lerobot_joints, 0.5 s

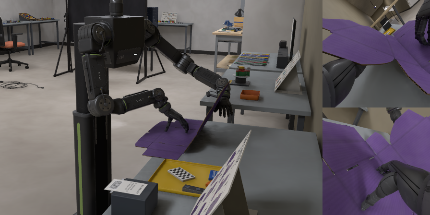R joints 14 14 -66 104 -8 -67 44, 359 65 832, 3 1 -100, 89 46 3, 81, tips 13 -10 103, 18 90 104, 3 92 105, -11 90 102, -24 88 86. L joints 33 43 -48 74 107 -46 -72, 541 192 885, 13 -28 -95, -41 86 -31, 24, tips 47 -88 62, 23 -120 81, 4 -129 86, -15 -122 82, -33 -101 74. Torso joints 832. Base. Camera 1200 -1564 1458, -48 84 -27, 87 50 2
{"right_j1.pos": 13.6, "right_j2.pos": 14.3, "right_j3.pos": -65.9, "right_j4.pos": 104.4, "right_j5.pos": -8.0, "right_j6.pos": -67.4, "right_j7.pos": 44.1, "right_grip.pos": 100, "right_thumb_x.pos": 13.2, "right_thumb_y.pos": -10.2, "right_thumb_z.pos": 103.2, "right_index_x.pos": 18.0, "right_index_y.pos": 89.8, "right_index_z.pos": 104.0, "right_middle_x.pos": 2.7, "right_middle_y.pos": 91.7, "right_middle_z.pos": 104.7, "right_ring_x.pos": -10.5, "right_ring_y.pos": 90.1, "right_ring_z.pos": 102.1, "right_little_x.pos": -23.7, "right_little_y.pos": 88.0, "right_little_z.pos": 85.7, "left_j1.pos": 33.4, "left_j2.pos": 43.2, "left_j3.pos": -48.0, "left_j4.pos": 74.5, "left_j5.pos": 107.0, "left_j6.pos": -45.8, "left_j7.pos": -71.8, "left_grip.pos": 30, "left_thumb_x.pos": 46.7, "left_thumb_y.pos": -87.9, "left_thumb_z.pos": 61.6, "left_index_x.pos": 22.7, "left_index_y.pos": -120.3, "left_index_z.pos": 80.8, "left_middle_x.pos": 3.9, "left_middle_y.pos": -128.9, "left_middle_z.pos": 85.7, "left_ring_x.pos": -14.8, "left_ring_y.pos": -121.9, "left_ring_z.pos": 81.6, "left_little_x.pos": -32.8, "left_little_y.pos": -101.1, "left_little_z.pos": 74.3, "t1.pos": 832.1, "forward.pos": 0.0, "left.pos": 0.0, "turn_left.pos": 0.0}

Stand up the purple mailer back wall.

{"right_j1.pos": 14.7, "right_j2.pos": 20.2, "right_j3.pos": -63.1, "right_j4.pos": 111.3, "right_j5.pos": -1.5, "right_j6.pos": -69.1, "right_j7.pos": 41.3, "right_grip.pos": 100, "right_thumb_x.pos": 14.2, "right_thumb_y.pos": -8.9, "right_thumb_z.pos": 104.1, "right_index_x.pos": 18.3, "right_index_y.pos": 89.5, "right_index_z.pos": 103.8, "right_middle_x.pos": 5.9, "right_middle_y.pos": 78.1, "right_middle_z.pos": 106.7, "right_ring_x.pos": -10.6, "right_ring_y.pos": 89.9, "right_ring_z.pos": 102.2, "right_little_x.pos": -23.7, "right_little_y.pos": 87.8, "right_little_z.pos": 85.8, "left_j1.pos": 39.7, "left_j2.pos": 28.6, "left_j3.pos": -43.2, "left_j4.pos": 41.1, "left_j5.pos": 111.4, "left_j6.pos": -53.8, "left_j7.pos": -93.3, "left_grip.pos": 31, "left_thumb_x.pos": 47.2, "left_thumb_y.pos": -87.2, "left_thumb_z.pos": 62.7, "left_index_x.pos": 22.0, "left_index_y.pos": -120.4, "left_index_z.pos": 81.1, "left_middle_x.pos": 3.3, "left_middle_y.pos": -128.3, "left_middle_z.pos": 85.9, "left_ring_x.pos": -14.7, "left_ring_y.pos": -121.4, "left_ring_z.pos": 82.1, "left_little_x.pos": -33.1, "left_little_y.pos": -102.9, "left_little_z.pos": 71.6, "t1.pos": 831.5, "forward.pos": 0.0, "left.pos": 0.0, "turn_left.pos": 0.0}
